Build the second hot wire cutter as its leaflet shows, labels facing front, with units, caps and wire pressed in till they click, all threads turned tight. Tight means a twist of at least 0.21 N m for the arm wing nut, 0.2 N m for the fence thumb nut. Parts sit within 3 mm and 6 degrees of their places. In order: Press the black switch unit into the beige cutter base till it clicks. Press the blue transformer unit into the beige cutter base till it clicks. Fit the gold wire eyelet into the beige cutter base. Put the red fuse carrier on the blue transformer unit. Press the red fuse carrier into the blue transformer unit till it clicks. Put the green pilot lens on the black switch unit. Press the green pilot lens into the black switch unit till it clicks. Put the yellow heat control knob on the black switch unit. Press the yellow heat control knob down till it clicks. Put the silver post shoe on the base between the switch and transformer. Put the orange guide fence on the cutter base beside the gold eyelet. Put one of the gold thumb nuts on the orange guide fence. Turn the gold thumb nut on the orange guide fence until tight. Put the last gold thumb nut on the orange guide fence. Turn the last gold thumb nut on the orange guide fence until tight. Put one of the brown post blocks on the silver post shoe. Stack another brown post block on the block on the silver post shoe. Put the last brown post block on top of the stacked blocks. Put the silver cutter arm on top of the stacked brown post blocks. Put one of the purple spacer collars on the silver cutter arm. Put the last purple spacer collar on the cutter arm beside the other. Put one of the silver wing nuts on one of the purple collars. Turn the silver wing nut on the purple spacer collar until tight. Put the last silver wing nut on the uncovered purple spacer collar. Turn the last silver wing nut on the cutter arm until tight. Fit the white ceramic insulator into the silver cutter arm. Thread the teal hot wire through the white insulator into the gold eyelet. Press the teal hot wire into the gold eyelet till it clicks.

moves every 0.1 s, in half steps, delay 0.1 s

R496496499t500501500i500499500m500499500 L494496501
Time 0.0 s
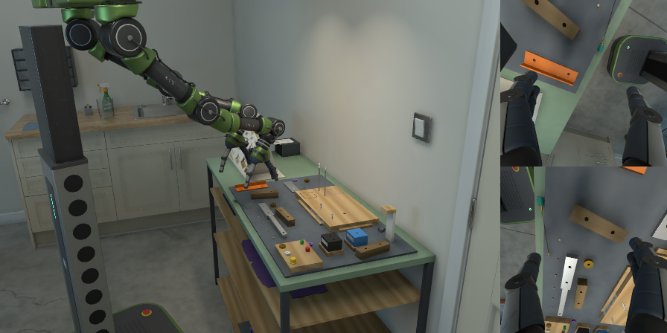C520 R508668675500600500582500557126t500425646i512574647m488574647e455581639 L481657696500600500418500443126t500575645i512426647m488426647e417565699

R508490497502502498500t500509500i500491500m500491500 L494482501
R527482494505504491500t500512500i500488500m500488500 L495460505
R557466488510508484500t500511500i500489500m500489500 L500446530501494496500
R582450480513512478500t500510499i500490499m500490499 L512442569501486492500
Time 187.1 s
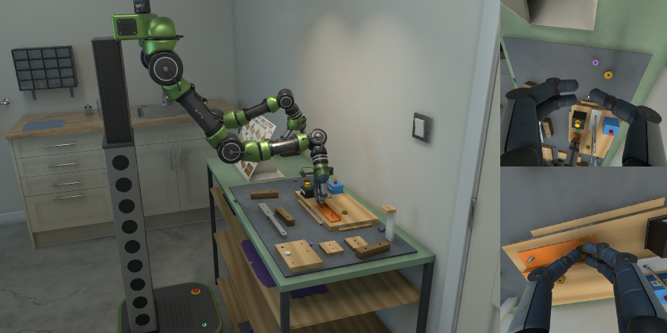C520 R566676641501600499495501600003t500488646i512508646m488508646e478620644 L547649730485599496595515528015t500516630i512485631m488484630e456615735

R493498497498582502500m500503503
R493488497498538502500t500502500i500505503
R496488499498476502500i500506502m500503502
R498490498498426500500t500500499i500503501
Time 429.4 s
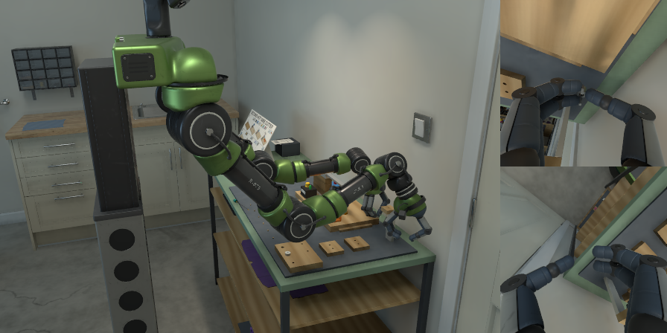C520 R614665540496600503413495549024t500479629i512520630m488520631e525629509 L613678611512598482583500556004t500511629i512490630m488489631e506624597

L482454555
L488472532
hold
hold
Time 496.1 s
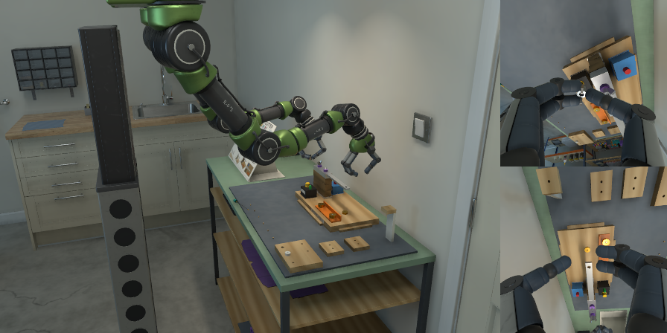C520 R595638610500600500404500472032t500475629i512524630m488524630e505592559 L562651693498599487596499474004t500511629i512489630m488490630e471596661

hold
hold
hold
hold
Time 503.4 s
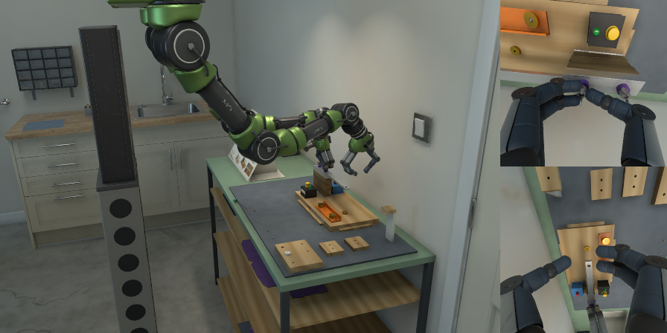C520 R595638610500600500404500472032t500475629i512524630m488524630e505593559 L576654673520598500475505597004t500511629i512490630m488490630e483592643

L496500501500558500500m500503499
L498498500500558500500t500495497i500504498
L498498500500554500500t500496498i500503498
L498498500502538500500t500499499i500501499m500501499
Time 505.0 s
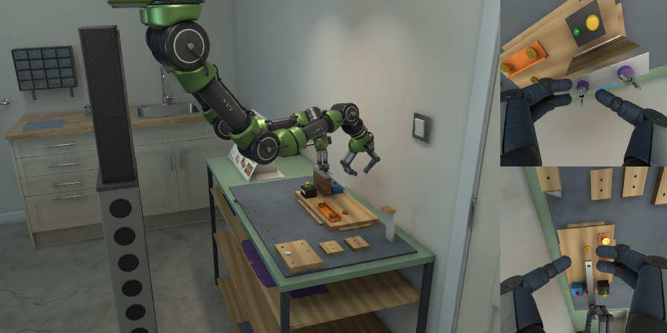C520 R595638610500600500404500472032t500475629i512524630m488524630e505593559 L575654672517598491524504597030t500524629i512477630m488477630e476597644

L513482476517486534500
L521490477509472521500
L525494478503462508500
L521496477500460502500
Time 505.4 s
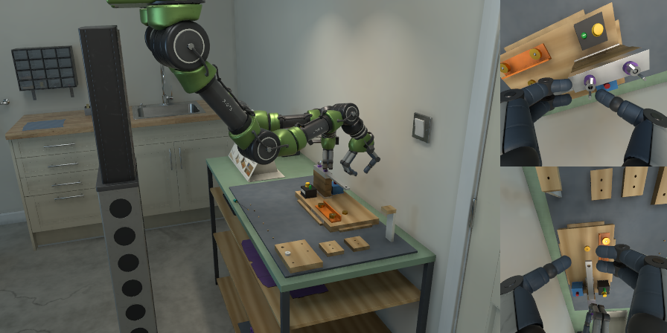C520 R595638610500600500404500472032t500475629i512524630m488524630e505593559 L578653669500600500514500599030t500524629i512477630m488477630e487589642

L510498474500472500500
L500498472
L490498471
L482498474t500498500
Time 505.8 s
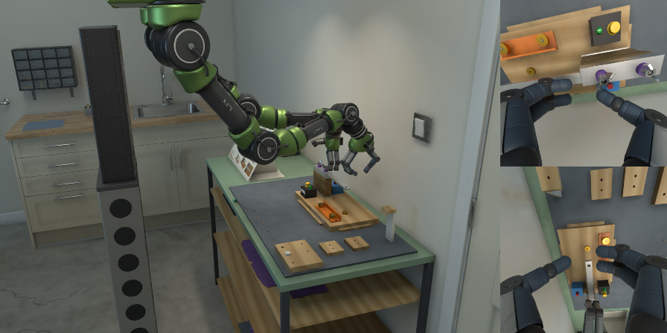C520 R595638610500600500404500472032t500475629i512524630m488524630e505593559 L580653665500600500499500600032t500526630i512477630m488477630e495582641

L477498477
L471500484t500497499
L469498492t500497499
L466500501
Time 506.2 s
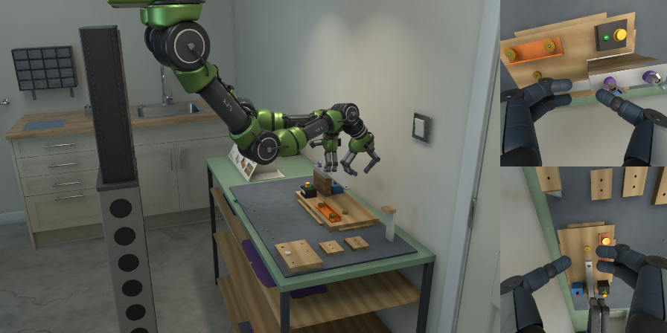C520 R595638610500600500404500472032t500475629i512524630m488524630e505593559 L577653662500600500499500600030t500525630i512477630m488477630e491586639

L467500511
L470502518
L479502525500498500500
L486502530t500502501
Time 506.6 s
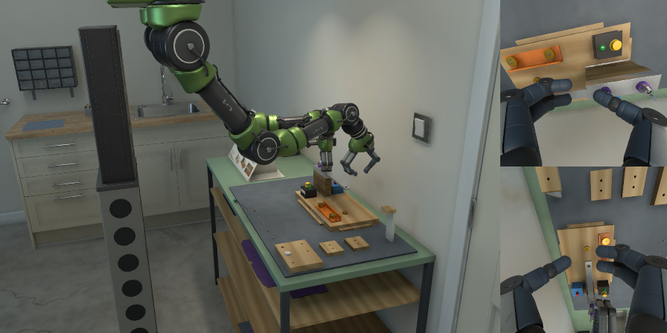C520 R595638609500600500404500472032t500475629i512524630m488524630e505593559 L572652663500600500499500600027t500521628i512477630m488477630e486590639

L496502531t500503501
L503500532t500504502
L512500529t500505502
L518500524
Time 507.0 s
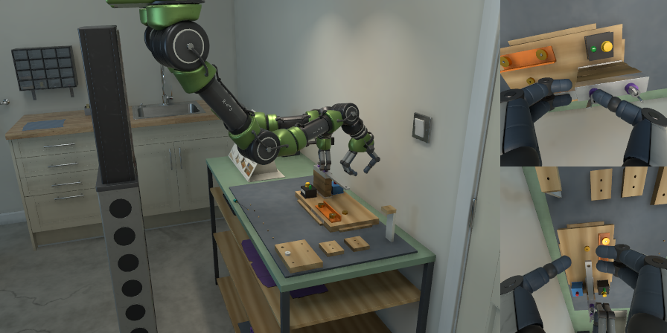C520 R595638610500600500404500472032t500475629i512524630m488524630e505592559 L572653668500600500498500600027t500521628i512477630m488477630e486590641

L524498515t500505502
L525498507
L528496496
L525498488
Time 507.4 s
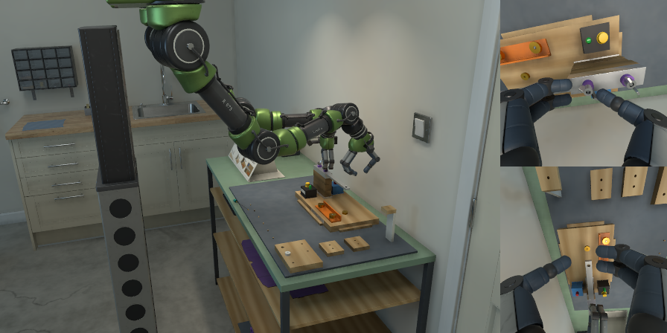C520 R595638610500600500404500472032t500475629i512524630m488524630e505592559 L576653670500600500498500600032t500526630i512477630m488477630e490586643

L520498481
L515498476t500498499
L506498471t500497499
L498496470t500496499
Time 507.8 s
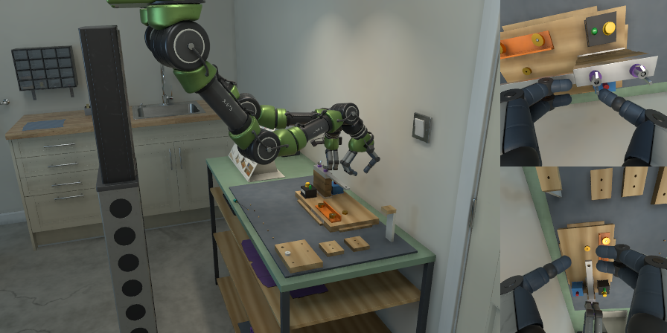C520 R595638610500600500404500472032t500475629i512524630m488524630e505593559 L580653668500600500498500600034t500528631i512477630m488477630e495582642

L490496471t500496499
L482498474t500495498
L477498477
L469500484t500495498
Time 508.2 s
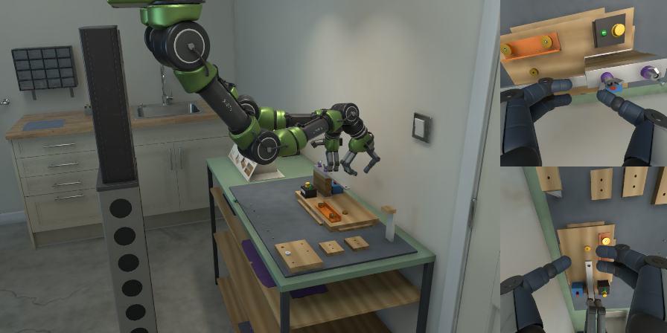C520 R595638610500600500404500472032t500475629i512524630m488524630e505593559 L579653663500600500498500600032t500526630i512477630m488477630e493583640

L467498493
L466500503
L469500510
L473500520
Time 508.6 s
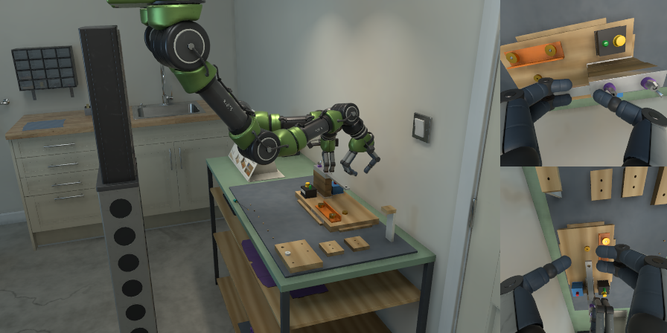C520 R595638609500600500404500472032t500475629i512524630m488524630e505593559 L574653662500600500499500600027t500521628i512477630m488477630e488588639

L479502525t500502501
L488502528t500503501
L496502529t500504502
L504502530t500505502
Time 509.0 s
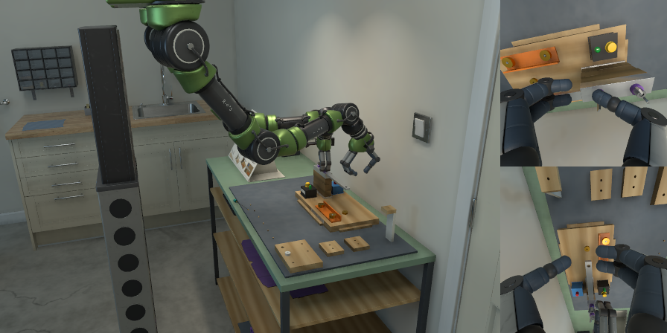C520 R595638609500600500404500472032t500475629i512524630m488524630e505593559 L572653665500600500498500600026t500520628i512477630m488477630e485591640

L512500527t500506502
L519500521t500506503
L526498514t500505502
L527498506t500504502
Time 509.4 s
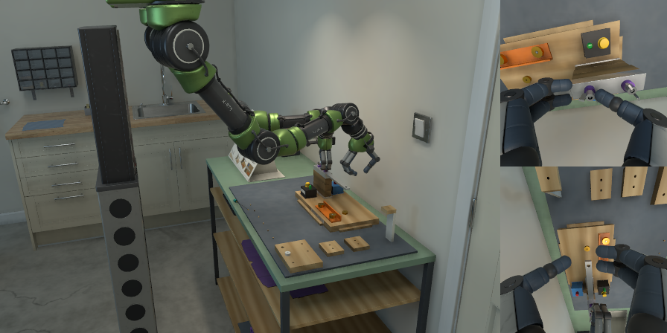C520 R595638610500600500404500472032t500475629i512524630m488524630e505593559 L574653670500600500498500600030t500524630i512477630m488477630e488589642

L528496496
L523496489
L517496479t500499499
L514496474t500497499
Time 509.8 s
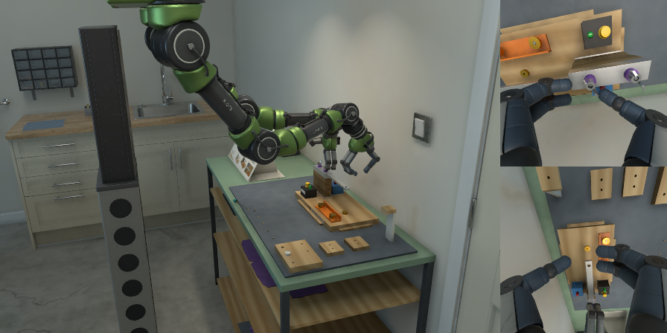C520 R595638610500600500404500472032t500475629i512524630m488524630e505593559 L578653670500600500498500600035t500529631i512477630m488477630e493584643

L506498469t500496498
L498498470t500495498
L490498471t500495498
L482498474t500495498
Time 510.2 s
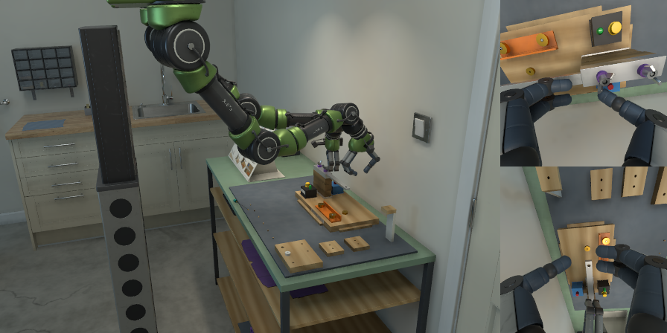C520 R595638610500600500404500472032t500475629i512524630m488524630e505593559 L580653665500600500498500600033t500527630i512477630m488477630e495582641

L475498479t500495498
L469498484t500495498
L469498494
L466498503
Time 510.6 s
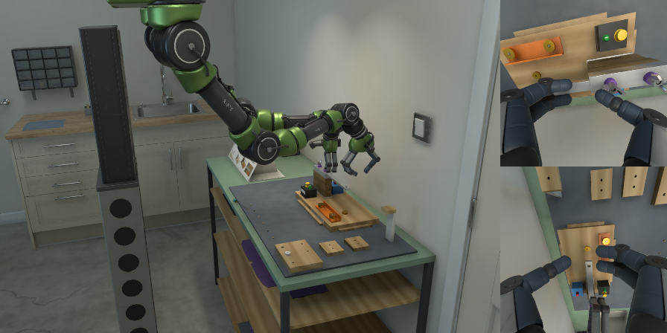C520 R595638610500600500404500472032t500475629i512524630m488524630e505593559 L577653662500600500498500600029t500523629i512477630m488477630e491586639

L469500512t500499500
L474500518t500501501
L481502525
L488502528t500503502
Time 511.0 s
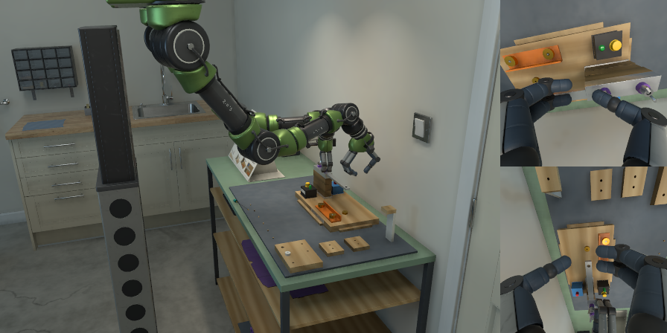C520 R595638609500600500404500472032t500475629i512524630m488524630e505593559 L572653663500600500498500600026t500520627i512477630m488477630e486590639

L496502531t500504502
L504502530t500505503
L512500527t500506503
L519500521t500507503
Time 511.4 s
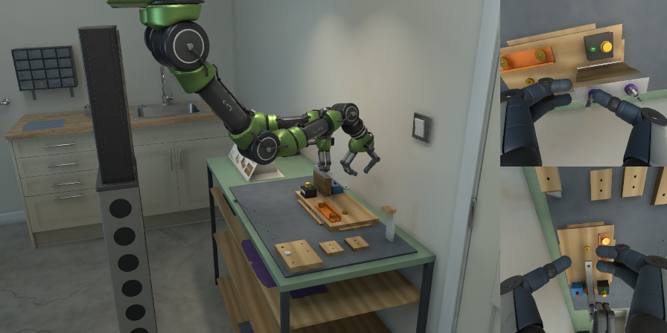C520 R595638610500600500404500472032t500475629i512524630m488524630e505593559 L572653668500600500498500600027t500521628i512477630m488477630e486590641

L526498512
L527498504
L528496496
L524496486
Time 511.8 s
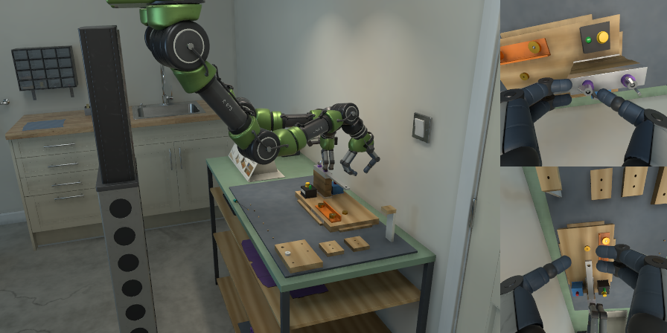C520 R595638610500600500404500472032t500475629i512524630m488524630e505592559 L576654671500600500498500600033t500527631i512477630m488477630e490586643

L519496479t500499499
L512496474t500497499
L504498469t500496498
L497498468t500495498
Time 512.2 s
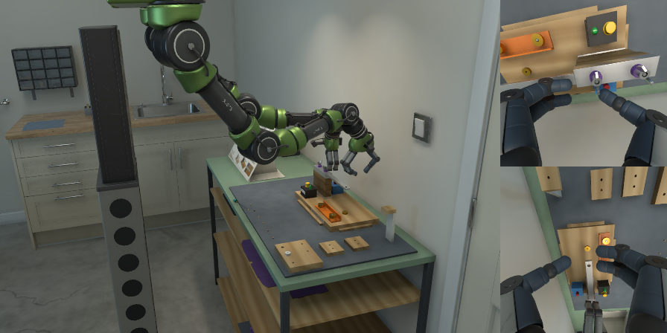C520 R595638610500600500404500472032t500475629i512524630m488524630e505593559 L580653668500600500498500600035t500529631i512477630m488477630e495582642

L490498471t500495498
L482496474t500495498
L475498479t500495498
L470498486t500495498
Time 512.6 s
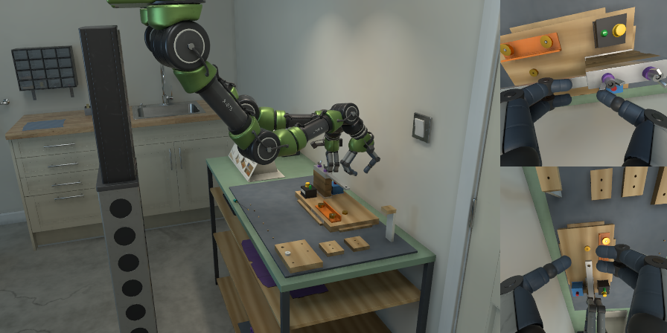C520 R595638610500600500404500472032t500475629i512524630m488524630e505593559 L579653663500600500498500600032t500526630i512477630m488477630e493583640

L467498495
L468498503
L476500503t500499500
L486500504t500501501
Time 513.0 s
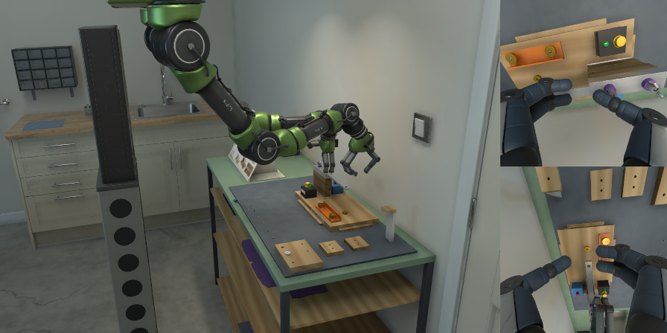C520 R595638609500600500404500472032t500475629i512524630m488524630e505593559 L574653662500600500499500600027t500521628i512477630m488477630e488588639

hold
Lt500503502
Lt500504502
hold
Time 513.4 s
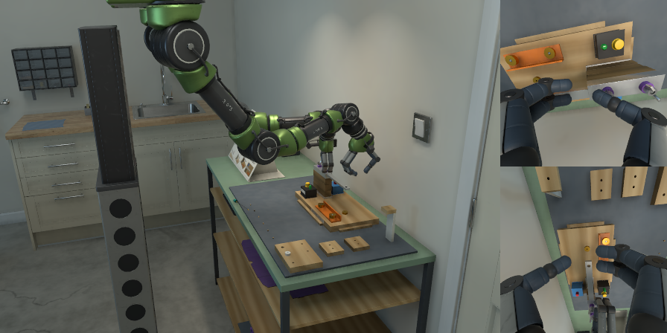C520 R595638610500600500404500472032t500475629i512524630m488524630e505593559 L573653662500600500498500600026t500520628i512477630m488477630e487589639

L493502505t500505502
L488502512t500505503
L485502520t500506503
L486502528
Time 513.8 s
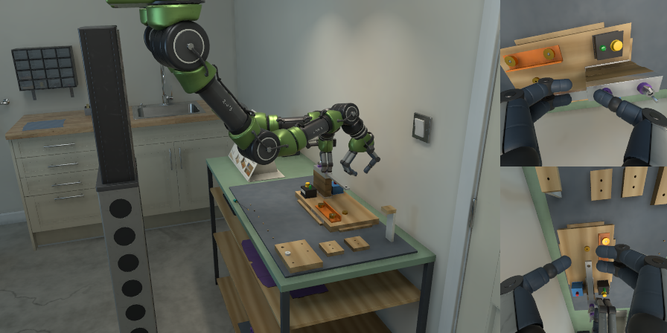C520 R595638609500600500404500472032t500475629i512524630m488524630e505593559 L572653663500600500498500600028t500522629i512477630m488477630e486590639

L492502529t500505502
L500502530t500505502
L510500529
L518498524
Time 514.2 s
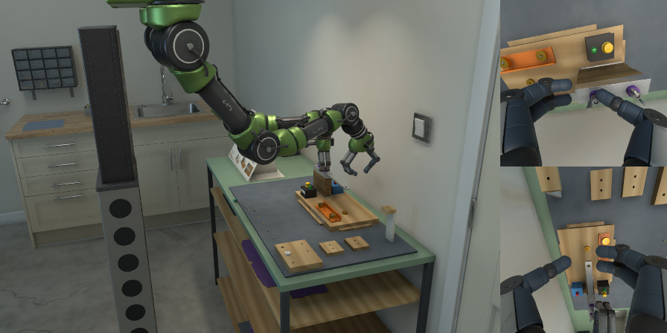C520 R595638610500600500404500472032t500475629i512524630m488524630e505593559 L571654668500600500498500600031t500525630i512477630m488477630e485590641

L524496515
L525498507t500501500
L526496498t500499499
L523498489
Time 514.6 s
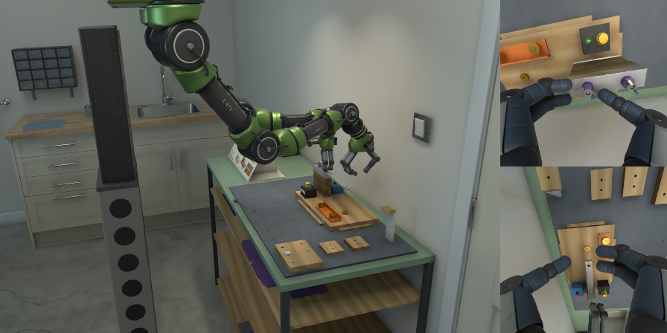C520 R595638610500600500404500472032t500475629i512524630m488524630e505593559 L576654671500600500498500600035t500529631i512477630m488477630e490587643

L516492486t500496498
L505482491t500495498
L492474503t500494497
L478476515t500494497
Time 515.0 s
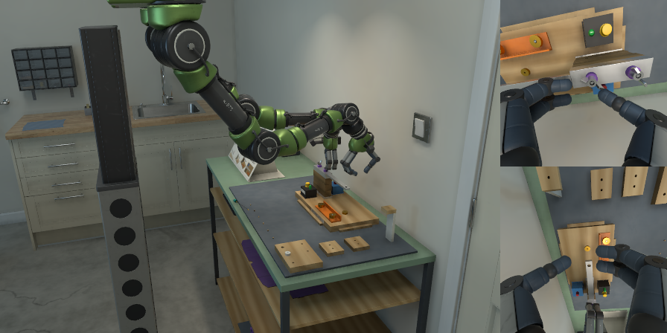C520 R595638610500600500404500472032t500475629i512524630m488524630e505593559 L579652669500600500498500600033t500527630i512477630m488477630e493583642

L475484522t500497499
L482490517t500499500
Lt500501501
hold
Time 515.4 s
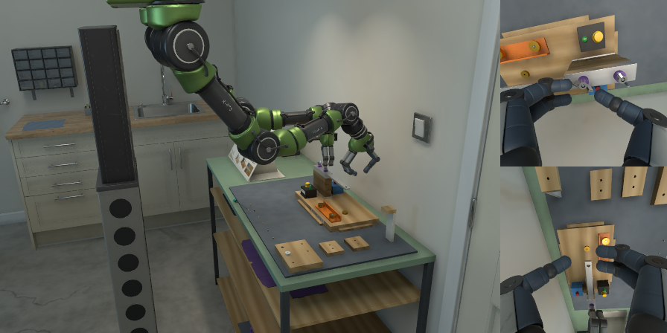C520 R595638610500600500404500472032t500475629i512524630m488524630e505593559 L576650672500600500498500600029t500523629i512477630m488477630e490586643

hold
hold
L498498498498488498500
L496498499495476497500t500497499i500502500m500502500
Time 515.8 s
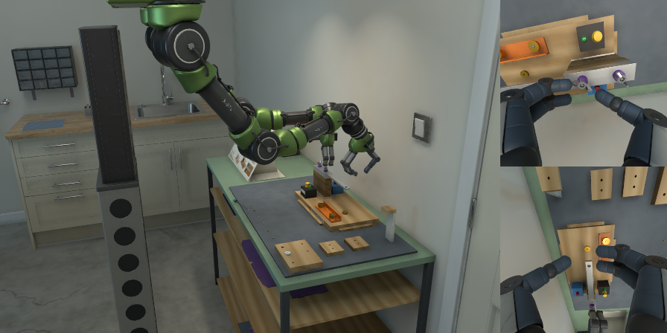C520 R595638610500600500404500472032t500475629i512524630m488524630e505593559 L576650673500600500498500600030t500524629i512477630m488477630e490586643

L496496499493456495500t500497500i500503500m500503500
L496498499491442493500t500499500i500501500m500501500
L496498501491434491500t500497499i500503499m500502499
L496496501489432492500t500499500i500501500m500501500
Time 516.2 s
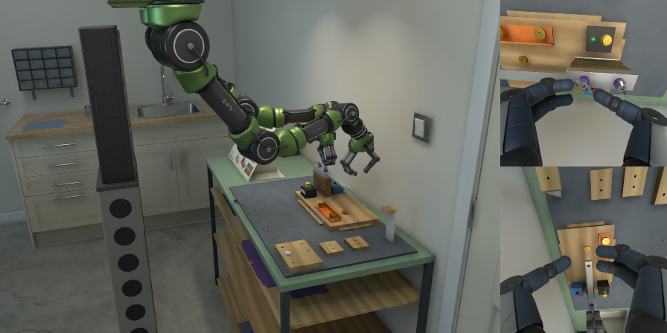C520 R595638610500600500404500472032t500475629i512524630m488524630e505593559 L576650672504600496471505596026t500522629i512479630m488479630e492584645

L496496499489430492500t500497499i500502500m500502500
L496496499489430492500t500500501m500502501
L496496499489430492500t500499500m500501500
L494496499489430492500t500501501i500500501m500499500
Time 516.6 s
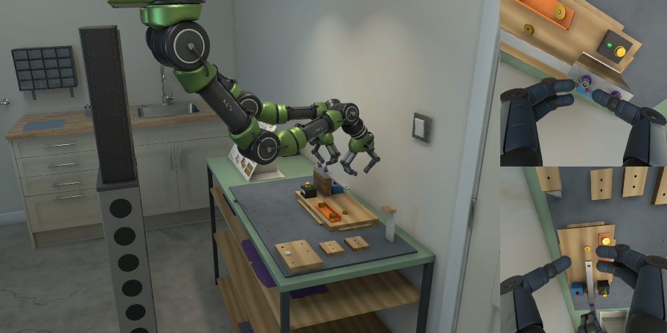C520 R595638610500600500404500472032t500475629i512524630m488524630e505593559 L576650672512599493435513575022t500520629i512480630m488481630e495581647

L496496499487430492500m500501500
L496498499489432492500
L495498497489442493500m500501500
L496498499491456495500
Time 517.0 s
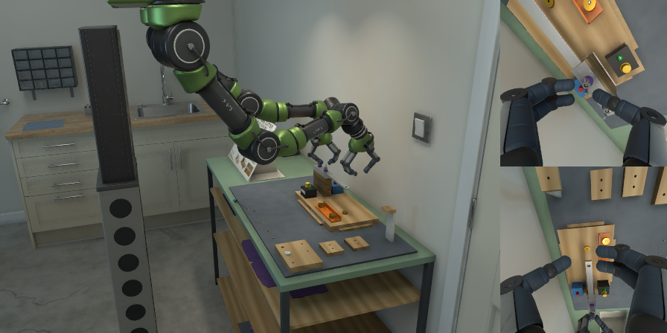C520 R595638610500600500404500472032t500475629i512524630m488524630e505593559 L576649672521598493412522541023t500520629i512480631m488481630e496579650

L496496499495474497500i500501499
L496496499498488498500
hold
hold
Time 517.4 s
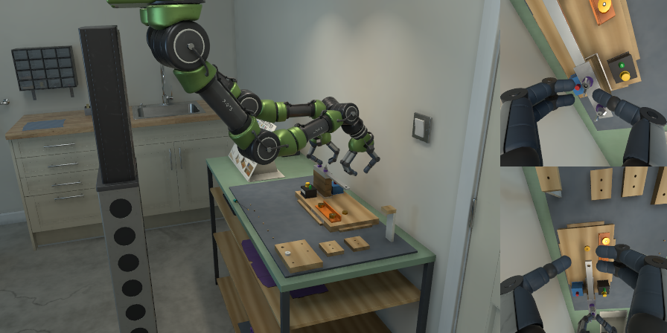C520 R595638610500600500404500472032t500475629i512524630m488524630e505593559 L576649672523597494407524526022t500520629i512481630m488481630e495580651

L498498498
L498500498
L498510498
L498522498500502500500
L498532500
L498532500t500496500i500504500m500504500
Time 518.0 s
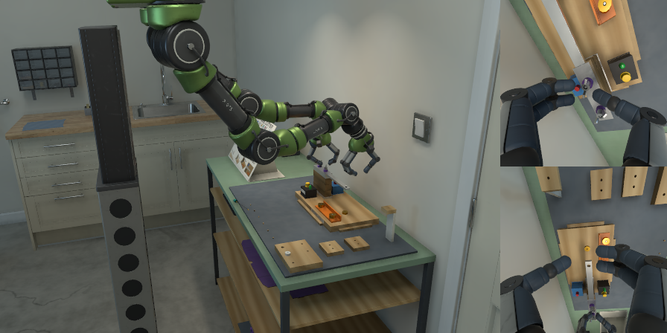C520 R595638610500600500404500472032t500475629i512524630m488524630e505593559 L576651672523597493407524526022t500520629i512481630m488481630e495580651

L496522499t500495500m500505500
Lt500495500i500505500
Lt500495500i500505500m500505500
Lt500495500i500505500m500505500
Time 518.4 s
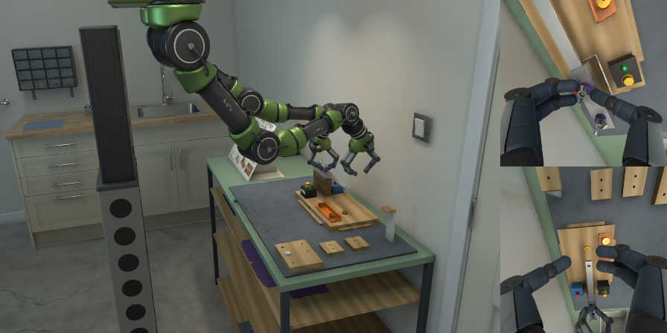C520 R595638610500600500404500472032t500475629i512524630m488524630e505593559 L576656672523597493407524527014t500516629i512484630m488485630e497578652

Lt500495500i500505500m500505500
Lt500499500i500505500m500505500
Lt500501500i500505500m500500501
Lt500495497i500502498m500503498
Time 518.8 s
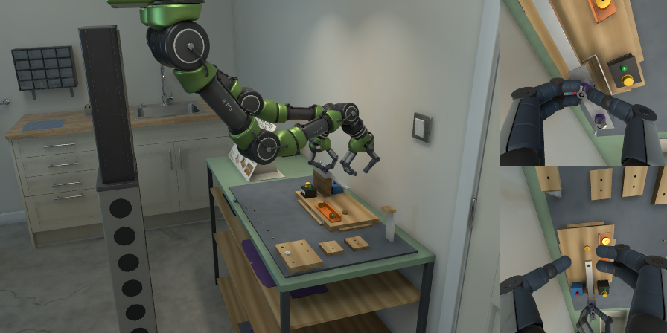C520 R595638610500600500404500472032t500475629i512524630m488524630e505593559 L576656672523597493407524527006t500513630i512490631m488490631e496578652

Lt500487492i500507496m500508495
Lt500481486i500511492m500513491
Lt500482486i500513492m500514491
L498496500500504498500i500514491
L500496500500520498500t500484488
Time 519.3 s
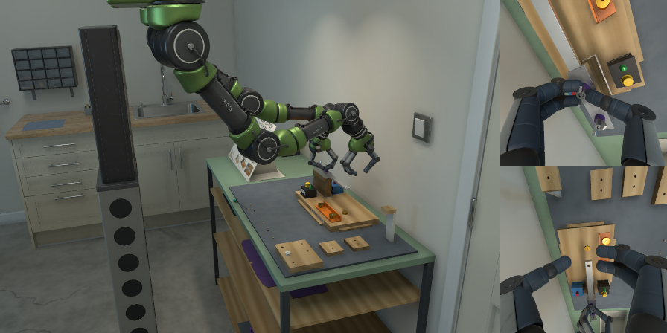C520 R595638610500600500404500472032t500475629i512524630m488524630e505593559 L575656672523597493407524527002t500510627i512490630m488490630e496578652

L500496500500540498500m500514491
L500496500502554500500t500484489
L500496500502558500500
L500496500500560498500
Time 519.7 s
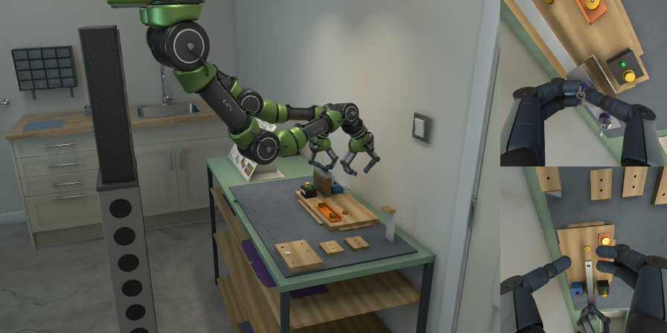C520 R595638610500600500404500472032t500475629i512524630m488524630e505593559 L576656672521597489413524544002t500510628i512490630m488491630e496578651

L498496500500556498500
L498496498500540498500
hold
Lt500487492i500513491m500510494
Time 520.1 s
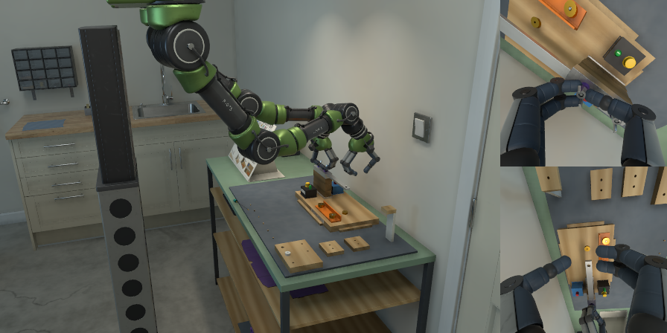C520 R595638610500600500404500472032t500475629i512524630m488524630e505593559 L576656672517597483432524569002t500510627i512489631m488492630e495580651

Lt500487493
Lt500488494i500513492m500509495
Lt500490495i500510494m500508496
Lt500497498i500504498m500503498
Lt500501500i500499500m500499500
Lt500502500i500498500m500498500
Lt500503499i500497499m500497499
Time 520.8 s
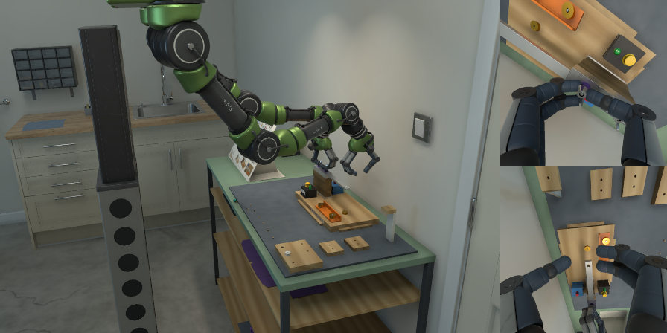C520 R595638610500600500404500472032t500475629i512524630m488524630e505593559 L576656672517597483434524571004t500511628i512488631m488491631e495580650

Lt500504499i500496499m500496499
Lt500510500i500491500m500489500
Lt500509501
Lt500506501i500495500
Lt500502501i500498500
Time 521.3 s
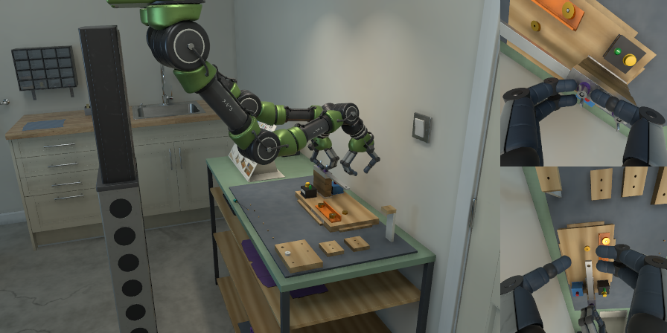C520 R595638610500600500404500472032t500475629i512524630m488524630e505593559 L576656672517597482434524571021t500520628i512481631m488482630e495580650

L496498499500498500500
L496498499500480500500
L496496499500462500500
L498486498500464500500
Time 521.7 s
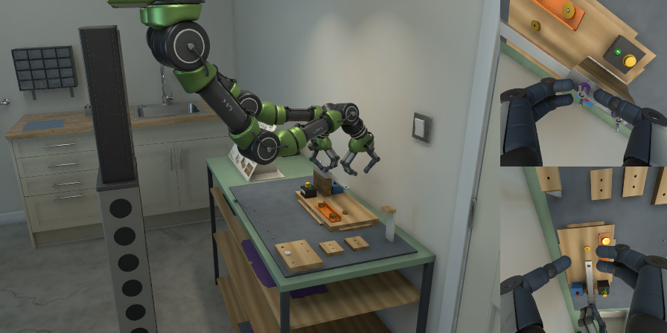C520 R595638610500600500404500472032t500475629i512524630m488524630e505593559 L576656672517597483432524569025t500522629i512479631m488479630e495580650

L498476498
L498468498
L496468499
L496478499
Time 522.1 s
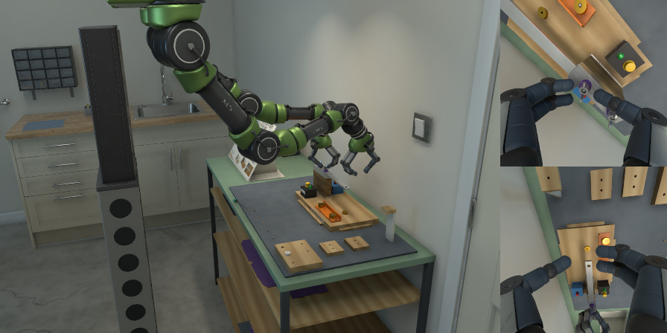C520 R595638610500600500404500472032t500475629i512524630m488524630e505593559 L576653672520597486422524557025t500522629i512479631m488479630e495580651

hold
hold
hold
L498478498
